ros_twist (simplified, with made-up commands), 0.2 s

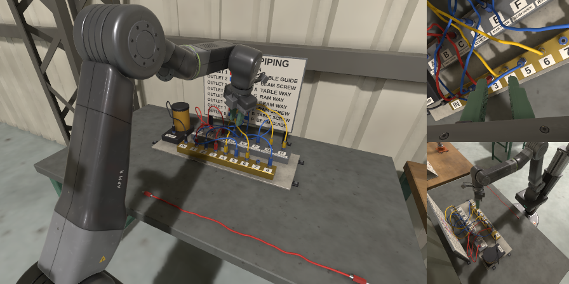R 691 -21 1000, 24 20 -95, -36 -89 -28, 24. Base. Camera 27 -307 1356, 74 42 -53, 49 -87 0

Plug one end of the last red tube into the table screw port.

twist: {linear: {x: -0.147, y: 0.072, z: -0.017}, angular: {x: 0.40, y: 0.47, z: -0.44}}
gripper: {position: 0.044}
cmd_vel: {linear: {x: 0.000, y: 0.000}, angular: {z: 0.00}}
